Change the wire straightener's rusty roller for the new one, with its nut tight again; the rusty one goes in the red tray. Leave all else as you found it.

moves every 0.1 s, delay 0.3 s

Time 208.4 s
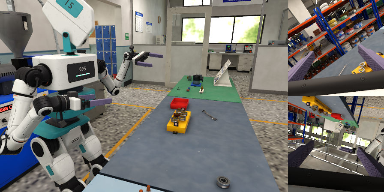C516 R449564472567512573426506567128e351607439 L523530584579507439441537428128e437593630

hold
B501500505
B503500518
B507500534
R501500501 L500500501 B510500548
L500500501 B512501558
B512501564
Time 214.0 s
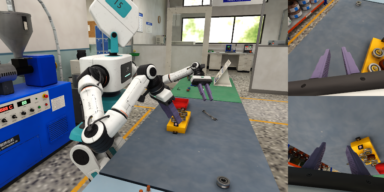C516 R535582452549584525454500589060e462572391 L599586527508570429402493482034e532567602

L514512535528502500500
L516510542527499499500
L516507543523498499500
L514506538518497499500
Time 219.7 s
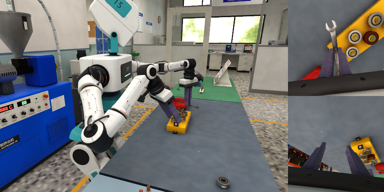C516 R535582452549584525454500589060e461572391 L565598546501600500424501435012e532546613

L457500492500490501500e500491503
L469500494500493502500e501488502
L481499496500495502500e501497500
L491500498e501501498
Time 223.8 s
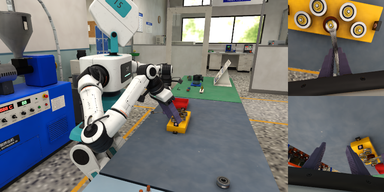C516 R535582452549584525454500589060e461572391 L532604525500600500501500400012e538549598

L500500500499500500500
hold
hold
L499499499
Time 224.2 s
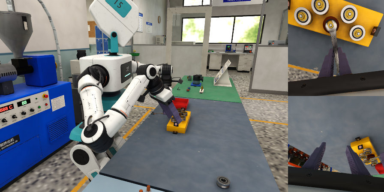C516 R535582452549584525454500589060e461572391 L532604524500600501508501400012e539550597

L497499499
L494498498500501500500
R500500501500501501500 L492497498
R501501505500502502500 L493494499500502500500
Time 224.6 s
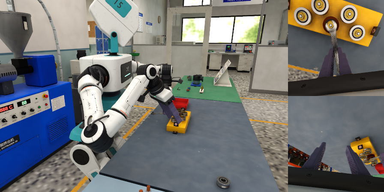C516 R535582452549584525454500589060e461572391 L532604524500600500508500400012e539550598

R503503512501504504462 L496492500500503500500
R505504523503509507500e531496511 L505490505500505500500e500490505
R508506532503513509500e541488514 L516490510500509501500e498483513
R509508540503517511500e549482519 L529494517500515501500e495483521
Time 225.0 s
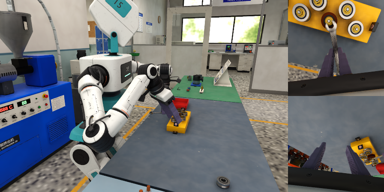C516 R535583453547585524456499590060e466572393 L529602523500600500506500400012e539549596

R510508546504519513500e552478525 L538497521500519500500e493490523
R510508548504520513500e550475530 L544498524500521499500
R510509548503521513500e545474532 L546499526500522499500
R510509547503521513500e541470537 L546500526500523499500
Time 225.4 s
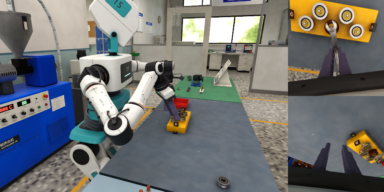C516 R539586469538590519478489597022e487565402 L538599529499600500487500401012e537542604

R510509548502521512500e536468539 L546500525500523499500
R510509548501522511500e532473545 L546500525500523499500
R510508548501522511500e527475548 L546500526500523499500
R510508548500522511500e522484553 L546500526500523499500
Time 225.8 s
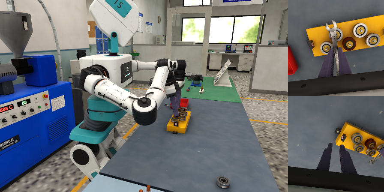C516 R543589487526596513508485598022e502555414 L556599539499600500459500409012e535542610

R510507547499522510500 L546500525500523499500
R509507543499520509500 L544501524500522499500
R507507537499516507500 L541503522500520499500
R505505527499511504500 L533510517500516499500
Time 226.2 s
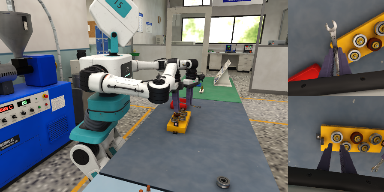C516 R548594511510599504547492588022e516543443 L579599552499600500427499432012e534541611

R503502517500507502500e501495521 L523517512501512499500
R502501508501504501500e500496507 L513524506501507498500
Re500498500 L505528501500503499500
L501528500
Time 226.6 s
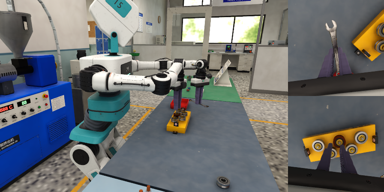C516 R551596525501600499566500575022e518542460 L595602561499600499411499454012e536542606

L500524500
L500519500
L500514500
L500508499
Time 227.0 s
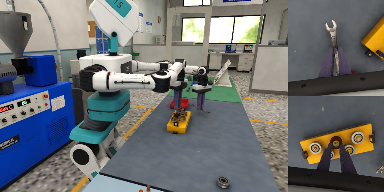C516 R551596526500600500568500574022e518541460 L597614562500600500409500458012e536546606

L500505499500500500522
hold
hold
hold
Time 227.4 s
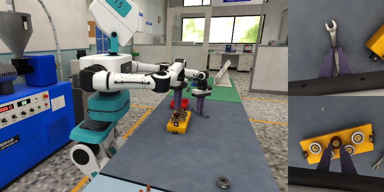C516 R551596526500600500568500574022e518541460 L597619562500600500409500458012e536548606

hold
hold
hold
hold
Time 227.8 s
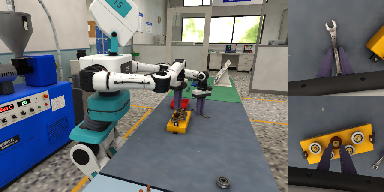C516 R551596526500600500568500574022e518541460 L597620562500600500409500458034e536548605

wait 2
L500498500
L500492500
L500485500
L500475501
L500466501
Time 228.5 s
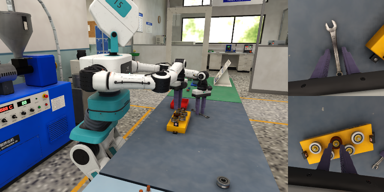C516 R551596526500600500568500574022e518541460 L597618562500600500409500458034e536548605

L500465500
L500469500
L500477500
L500485500
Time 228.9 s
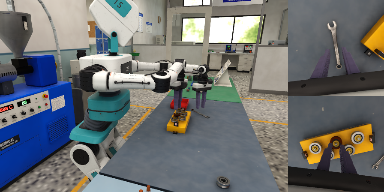C516 R551596526500600500568500574022e518541460 L597605562500600500409500458034e536542606

L500493500
hold
hold
R500503500
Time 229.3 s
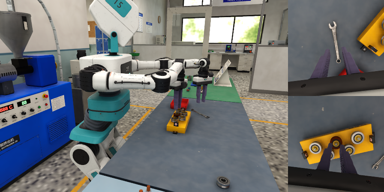C516 R551596526500600500568500574022e518541460 L597598562500600500409500458034e537539606

R500506500
R500510500
R500513501500499500500
R500513500
R500512500
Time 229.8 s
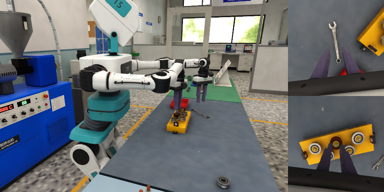C516 R551597526500600500568500574022e518542460 L597598562500600500409500458034e537539606

R500508500
R501504500
hold
R500501500
